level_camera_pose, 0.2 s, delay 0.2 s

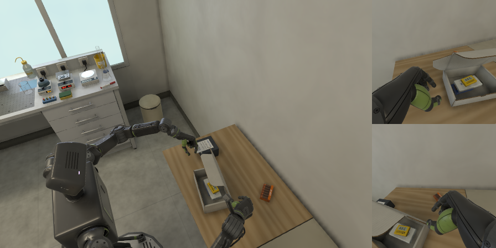R 174 1026 515, -22 71 67, 95 -1 33, 12, tips 15 28 125, 15 66 126, 6 43 75, -10 40 66, -22 39 60. L -25 1085 839, 20 84 -51, -93 -1 -37, 13, tips 15 -27 124, 15 -67 125, 6 -43 74, -10 -40 66, -22 -39 59. Base. Camera 2106, -4 71 70, 100 5 0
R543756379478571567595499533012t500500500i500500500m500500500r500500500l500500500 L494771460520584449407499463013t500500500i500500500m500500500r500500500l500500500 B500500500

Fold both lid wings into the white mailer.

L505759473524575439407499463013i499500500
